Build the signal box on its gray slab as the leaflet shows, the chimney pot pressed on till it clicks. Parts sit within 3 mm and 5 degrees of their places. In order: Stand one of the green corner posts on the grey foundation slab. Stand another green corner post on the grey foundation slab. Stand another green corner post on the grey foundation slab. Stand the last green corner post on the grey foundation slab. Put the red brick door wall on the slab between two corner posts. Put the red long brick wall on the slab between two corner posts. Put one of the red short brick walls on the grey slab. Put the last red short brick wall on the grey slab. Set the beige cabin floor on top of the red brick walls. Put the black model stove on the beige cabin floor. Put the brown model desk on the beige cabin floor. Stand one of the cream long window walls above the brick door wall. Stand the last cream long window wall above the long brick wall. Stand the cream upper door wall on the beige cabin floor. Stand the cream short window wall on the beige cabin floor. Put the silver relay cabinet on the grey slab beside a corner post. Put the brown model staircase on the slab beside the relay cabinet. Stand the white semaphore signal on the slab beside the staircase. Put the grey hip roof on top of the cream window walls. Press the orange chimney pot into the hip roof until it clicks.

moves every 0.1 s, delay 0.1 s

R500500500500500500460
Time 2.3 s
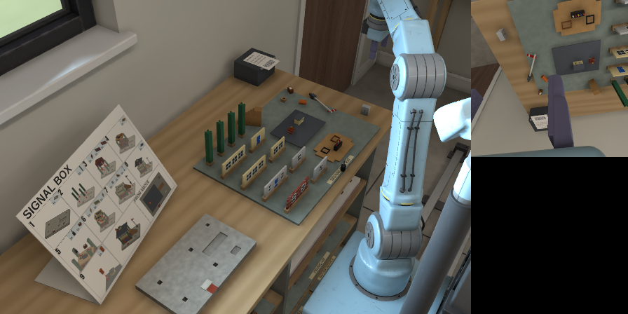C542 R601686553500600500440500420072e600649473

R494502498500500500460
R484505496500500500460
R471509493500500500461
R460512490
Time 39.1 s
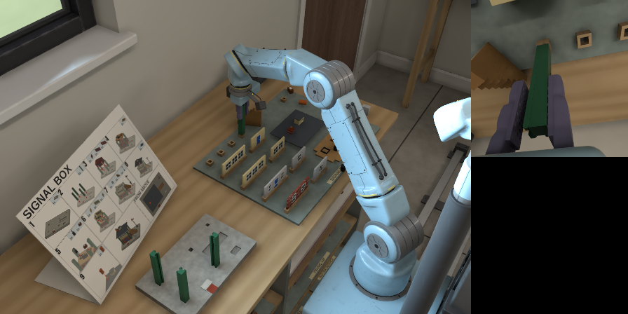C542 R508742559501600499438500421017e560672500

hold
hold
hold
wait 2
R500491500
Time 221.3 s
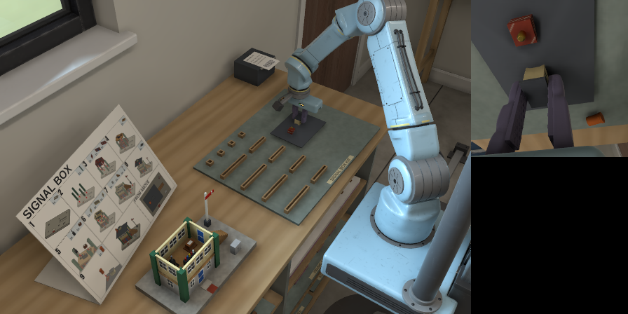C542 R554753569501600500421501562021e593641531

hold
hold
hold
R499490499
R497479496
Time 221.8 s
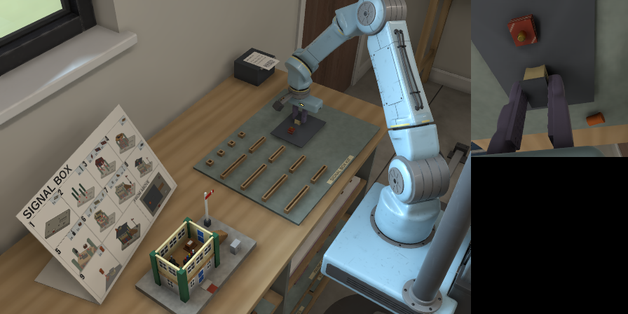C542 R554751569501600500421501561021e593640530

R490473483
R482473470e498480476
R476476460
R475481457
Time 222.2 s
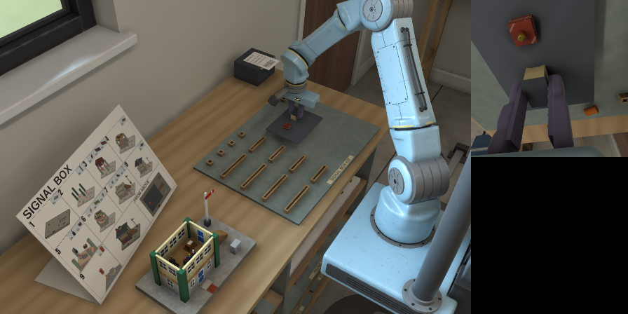C542 R547740558501600500421501562021e591632520

R474484455
R474484454500499500500
R474483454
R474484455e493490477
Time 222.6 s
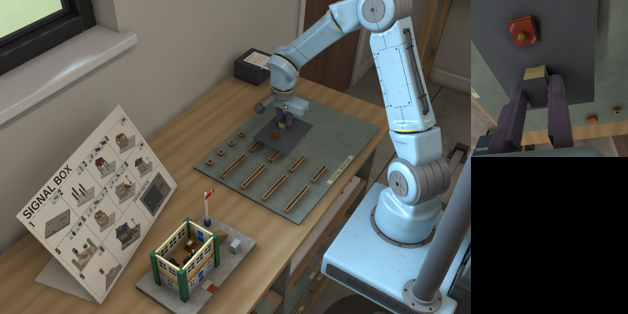C542 R537734540501600500421500561021e587627511

R474484455
R474484456
R474484455
R474484454
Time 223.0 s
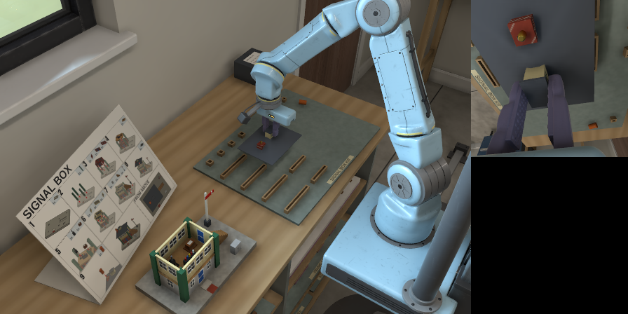C542 R524726519501600500421501561021e582622498

R474483454
R474484456499499500500e491497485
R474484456e490499487
R474484456e489500485
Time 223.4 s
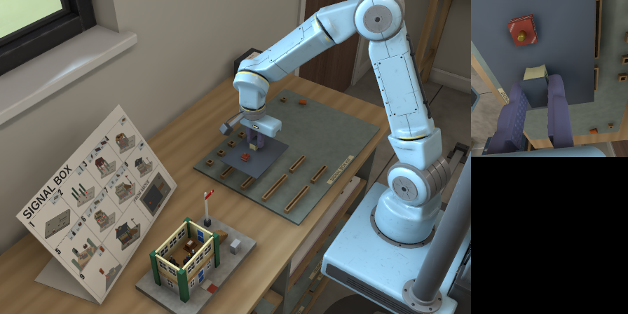C542 R512719499501600500420501560021e577621490

R474484454e488501484
R474484455e486502486
R474484455e485503487
R475484455e483504486
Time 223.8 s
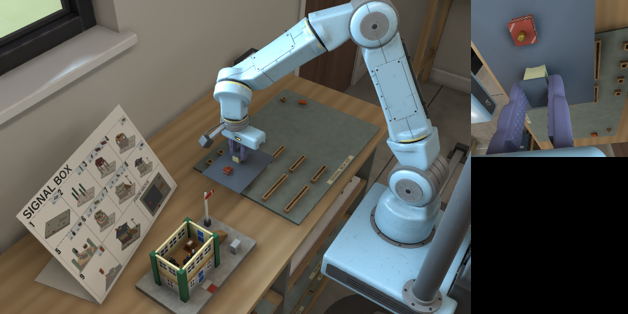C542 R502713482501600500420501560021e573622485

R475484455e482506486
R474484455500499500500e480507486
R474484455e478509485
R474485455e478510483
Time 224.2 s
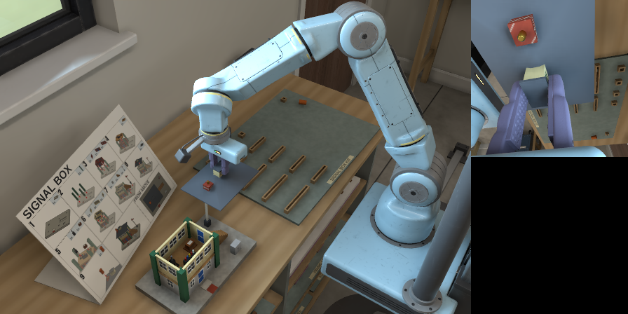C542 R489705460501600500420501560021e562625478

R474488454e475513481
R474493454e473516480
R474502455e471519479
R476513458e470522479
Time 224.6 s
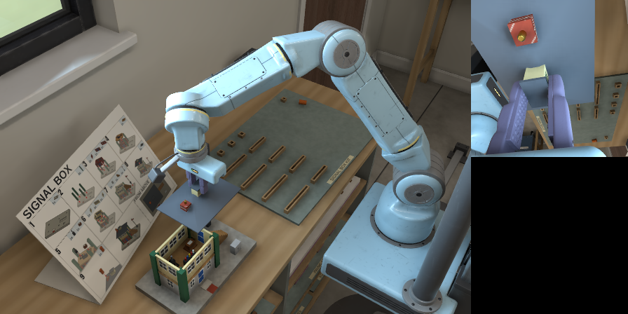C542 R477702440501600500420501560021e550632469

R481528467e474522484
R487539477e477521489
R494535489500499501500e485514496
R498525497
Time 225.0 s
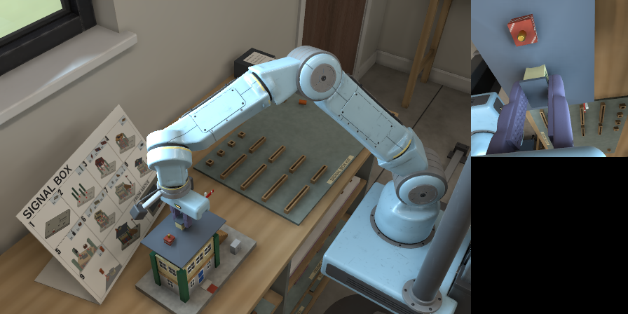C542 R471714429501600500420501560021e541639464

R500512500
hold
R501500501
hold
